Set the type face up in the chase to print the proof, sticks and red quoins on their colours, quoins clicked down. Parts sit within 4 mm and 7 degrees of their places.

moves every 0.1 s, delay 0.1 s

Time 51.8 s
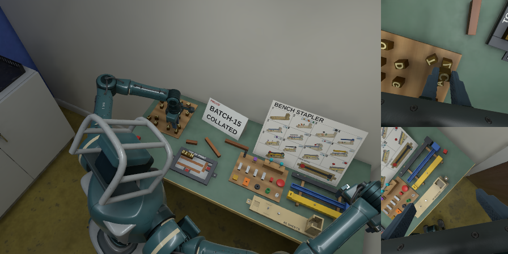C554 R631708320526595515548500412110e562692276 L488786453500600501463501407021e418713461

L536501441499503500500e550496496
L536502441500503500500e554497492
L532505447500503500500e550500489
L528509454500503499500e543504488
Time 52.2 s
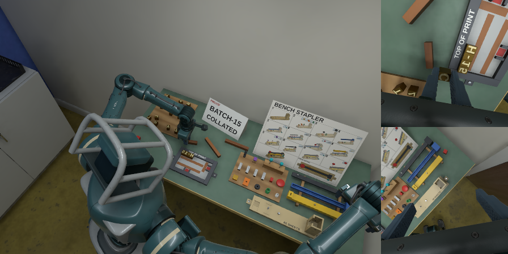C554 R631708320526595515548501412110e562692276 L503786428500600501459500409021e440712458

L520509468e532505489
L513506481e519505493
L505503492499500500500e509502496
L501501498
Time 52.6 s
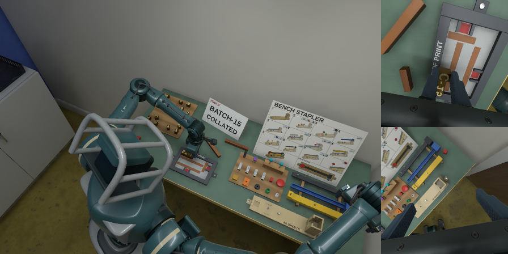C554 R631708320526595515548501412110e562692276 L511790416500600500457501410021e449714454

hold
L500500501
hold
hold
L499502500
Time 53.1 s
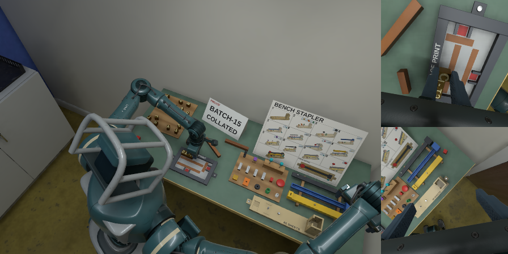C554 R631708320526595515548501412110e562692276 L511790416500600500457500410021e449714455

L499504500
L499508501
L499510501
L499512502
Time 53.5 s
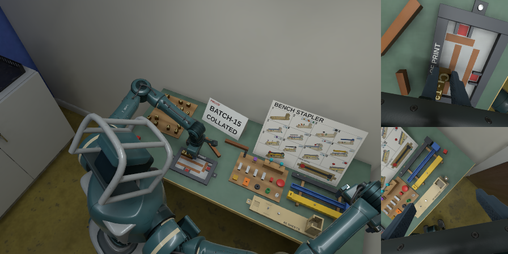C554 R631708320526595515548501412110e562692276 L511792416500600500457500410021e449715455

L499512503
L499509502
L500505502
L500502501
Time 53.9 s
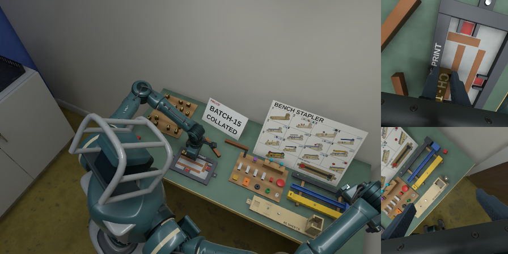C554 R631708320526595515548501412110e562692276 L510796417500600500457500410021e449717455

hold
hold
L500501501501500500510
L500501501501500500506
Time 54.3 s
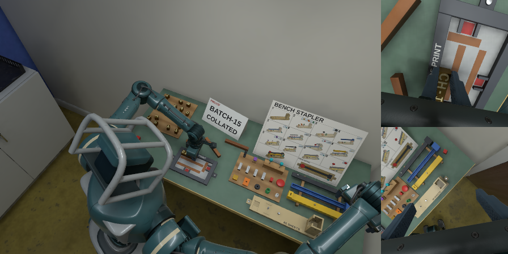C554 R631708320526595515548501412110e562692276 L510797417500600500457500410022e449717455

L500500500
hold
L500498500
L500493501
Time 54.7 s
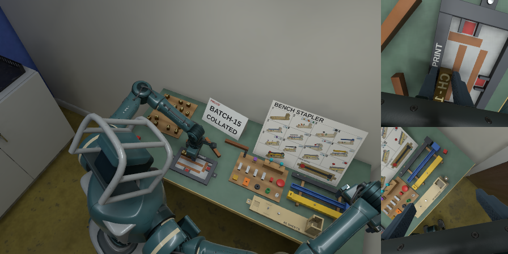C554 R631708320526595515548501412110e562692276 L510797417500600500457501410027e449717455

L498487503499499500500
L494482513499494500500
L489482526500489500507
L483488542500482500500e467491510
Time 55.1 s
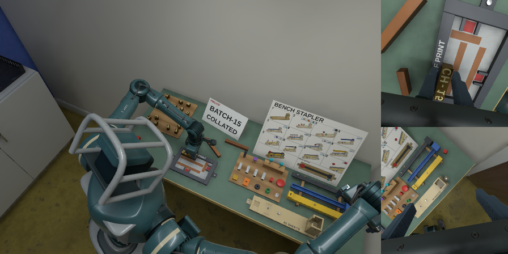C554 R631708320526595515548501412110e562692276 L509792419500600500460500408027e446715456

L478495553500477500500
L475500560500475500500
L475501561500474500500
L475503560500474500500
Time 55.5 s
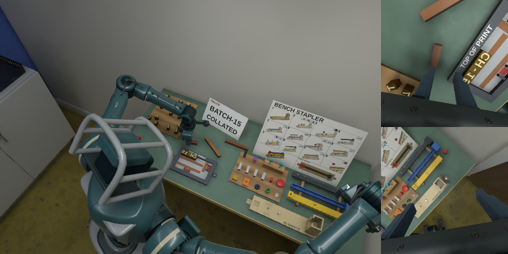C554 R631708320526595515548501412110e562692276 L499789443501600500494500400034e426714461

L477504555500476500500e472502502
L482505543500482500500e482501501
Re500500500 L488504529500488500500e490500501
L495503514500494500500
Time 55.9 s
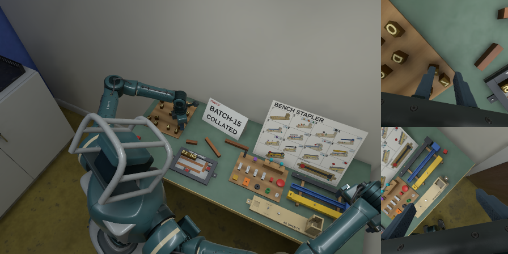C554 R631707320526595515548500412110e562692276 L491791464501600500524499403034e417715461

hold
hold
hold
hold
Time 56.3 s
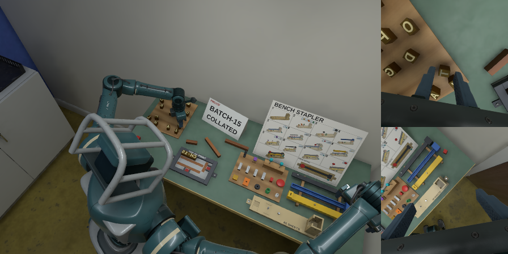C554 R631708320526595515548501412110e562692276 L490791466501600500528499404034e417715461

L499503499
L499506499
L499509499
L500510500
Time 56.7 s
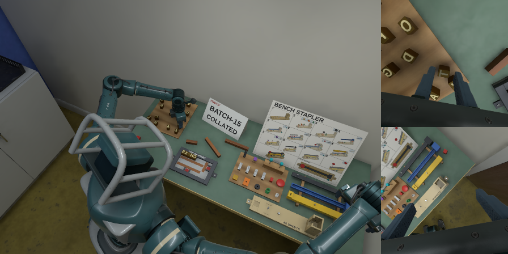C554 R631708320526595515548501412110e562692276 L490793466501600500527500404034e417716461

L500509500500499501500
L500507500500499500466
L500504500
L500503500
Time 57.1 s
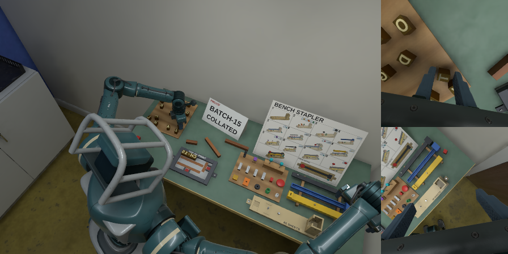C554 R631708320526595515548501412110e562692276 L490796466500600500528500404024e418717461

L500501500
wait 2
L500500500
L500493500
L500485499500501500500
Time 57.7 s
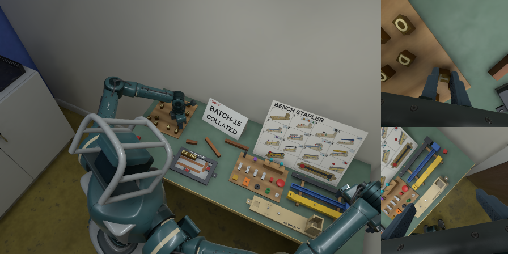C554 R631708320526595515548501412110e562692276 L490796466500600500528500404021e417717461

L504476492500504500500
L509474481500507500500
L517481465500514501500
L523492453500519501500e528491498
